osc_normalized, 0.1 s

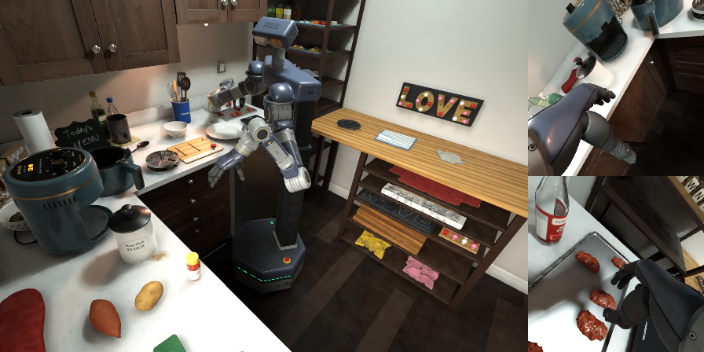R 87 -747 61, -1 0 -100, -81 -59 1, 44, tips 15 18 124, 24 76 125, 6 76 125, -10 40 66, -21 39 59. L 332 413 210, 0 0 -100, -100 0 0, 96, tips 15 12 123, 21 -106 124, 4 -106 125, -13 -107 122, -28 -104 102. Base. Camera 439 1274 818, -23 -79 -56, -97 25 5

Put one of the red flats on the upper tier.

[0.000, -0.008, -0.067, 0.000, 0.000, 0.000, 0.04, 0.000, 0.000, 0.000, 0.000, 0.000, 0.000, 0.000, 0.000, 0.000, 0.000, 0.000, 0.000, 0.000, 0.000, 0.000, 0.000, 0.000, 0.000, 0.000, 0.000, 0.000, -1.00, 0.000, 0.000, 0.000, 0.000, 0.000, 0.000, 0.000, 0.000, 0.000, 0.000, 0.000, 0.000, 0.000, 0.000, 0.000, 0.000, 0.000, 0.000]
